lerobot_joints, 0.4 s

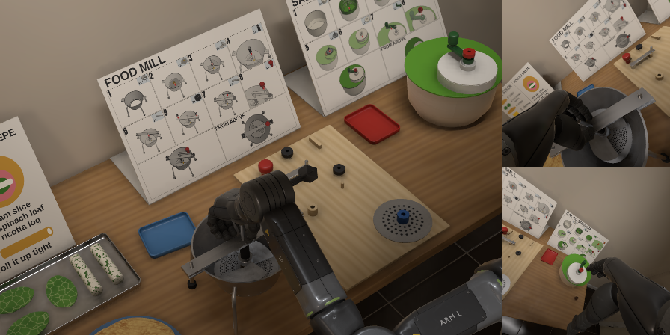R joints 137 14 -70 82 -91 111 -112, 436 -10 442, 0 0 -100, 100 0 0, 96, tips 15 -12 123, 21 106 124, 4 106 125, -13 107 122, -28 104 102. L joints 134 99 -100 95 81 -78 7, 406 600 180, 1 1 -100, -98 -21 -1, 14, tips 15 -34 123, 21 -61 125, 4 -64 125, -13 -61 122, -28 -63 110. Torso joints 196. Base. Camera -566 945 1350, 67 -26 -70, -41 -91 -6
{"right_j1.pos": 137.3, "right_j2.pos": 13.7, "right_j3.pos": -69.5, "right_j4.pos": 81.8, "right_j5.pos": -90.9, "right_j6.pos": 111.0, "right_j7.pos": -111.8, "right_grip.pos": 100, "right_thumb_x.pos": 15.0, "right_thumb_y.pos": -12.0, "right_thumb_z.pos": 123.1, "right_index_x.pos": 21.1, "right_index_y.pos": 105.6, "right_index_z.pos": 124.2, "right_middle_x.pos": 4.0, "right_middle_y.pos": 106.2, "right_middle_z.pos": 125.3, "right_ring_x.pos": -12.5, "right_ring_y.pos": 106.7, "right_ring_z.pos": 121.6, "right_little_x.pos": -28.2, "right_little_y.pos": 104.4, "right_little_z.pos": 102.2, "left_j1.pos": 133.9, "left_j2.pos": 99.0, "left_j3.pos": -100.1, "left_j4.pos": 95.4, "left_j5.pos": 81.1, "left_j6.pos": -78.4, "left_j7.pos": 7.3, "left_grip.pos": 14, "left_thumb_x.pos": 15.2, "left_thumb_y.pos": -33.9, "left_thumb_z.pos": 123.2, "left_index_x.pos": 21.2, "left_index_y.pos": -60.7, "left_index_z.pos": 124.8, "left_middle_x.pos": 3.6, "left_middle_y.pos": -64.2, "left_middle_z.pos": 125.0, "left_ring_x.pos": -12.9, "left_ring_y.pos": -61.1, "left_ring_z.pos": 122.1, "left_little_x.pos": -28.2, "left_little_y.pos": -63.2, "left_little_z.pos": 110.1, "t1.pos": 195.9, "forward.pos": 0.0, "left.pos": 0.0, "turn_left.pos": 0.0}

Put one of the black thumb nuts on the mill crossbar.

{"right_j1.pos": 137.3, "right_j2.pos": 13.7, "right_j3.pos": -69.5, "right_j4.pos": 81.8, "right_j5.pos": -90.9, "right_j6.pos": 111.0, "right_j7.pos": -111.8, "right_grip.pos": 100, "right_thumb_x.pos": 14.9, "right_thumb_y.pos": -11.9, "right_thumb_z.pos": 123.1, "right_index_x.pos": 21.1, "right_index_y.pos": 105.6, "right_index_z.pos": 124.3, "right_middle_x.pos": 3.9, "right_middle_y.pos": 106.2, "right_middle_z.pos": 125.3, "right_ring_x.pos": -12.6, "right_ring_y.pos": 106.7, "right_ring_z.pos": 121.6, "right_little_x.pos": -28.2, "right_little_y.pos": 104.3, "right_little_z.pos": 102.2, "left_j1.pos": 134.0, "left_j2.pos": 98.9, "left_j3.pos": -100.0, "left_j4.pos": 95.4, "left_j5.pos": 81.1, "left_j6.pos": -78.6, "left_j7.pos": 7.3, "left_grip.pos": 43, "left_thumb_x.pos": 14.8, "left_thumb_y.pos": -18.7, "left_thumb_z.pos": 124.5, "left_index_x.pos": 21.2, "left_index_y.pos": -74.9, "left_index_z.pos": 125.4, "left_middle_x.pos": 3.6, "left_middle_y.pos": -75.5, "left_middle_z.pos": 125.3, "left_ring_x.pos": -12.3, "left_ring_y.pos": -75.1, "left_ring_z.pos": 121.5, "left_little_x.pos": -27.7, "left_little_y.pos": -77.2, "left_little_z.pos": 109.4, "t1.pos": 196.0, "forward.pos": -0.1, "left.pos": 0.0, "turn_left.pos": 0.0}
